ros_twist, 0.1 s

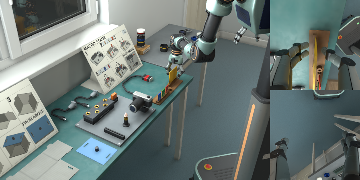R 479 -196 939, 0 0 -100, 0 100 0, 126, tips 0 -75 146, 12 74 147, -12 74 147. L 445 273 773, 0 0 -100, -72 -69 0, 29, tips 0 23 145, 12 -22 146, -12 -22 146. Base. Camera -1098 890 1744, 81 -19 -55, -23 -97 0

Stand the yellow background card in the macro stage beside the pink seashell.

right_twist: {linear: {x: 0.000, y: 0.000, z: 0.000}, angular: {x: 0.00, y: 0.00, z: 0.00}}
right_gripper: {position: 0.126}
right_thumb: {thumb_x: 0.000, thumb_y: 0.000, thumb_z: 0.000}
right_index: {index_x: 0.000, index_y: 0.000, index_z: 0.000}
right_middle: {middle_x: 0.000, middle_y: 0.000, middle_z: 0.000}
left_twist: {linear: {x: 0.000, y: 0.000, z: 0.000}, angular: {x: 0.00, y: 0.00, z: 0.00}}
left_gripper: {position: 0.019}
left_thumb: {thumb_x: 0.000, thumb_y: 0.000, thumb_z: 0.000}
left_index: {index_x: 0.000, index_y: 0.000, index_z: 0.000}
left_middle: {middle_x: 0.000, middle_y: 0.000, middle_z: 0.000}
cmd_vel: {linear: {x: 0.000, y: 0.000}, angular: {z: 0.00}}
